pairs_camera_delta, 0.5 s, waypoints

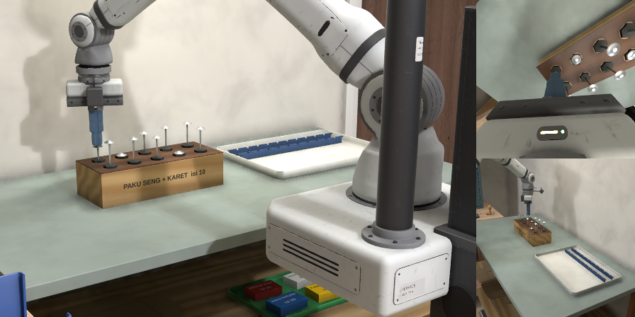R -290 -41 1632, 0 96 27, 99 -4 16, 0. Base. Camera 506, 0 -97 -26

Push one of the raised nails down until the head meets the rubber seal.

position x=+0 y=+33 z=+9 rotation rx=-0.5 ry=+0.2 rz=-0.7 grip=+1 | base forward=+0 left=+0 turn_left=+0.0
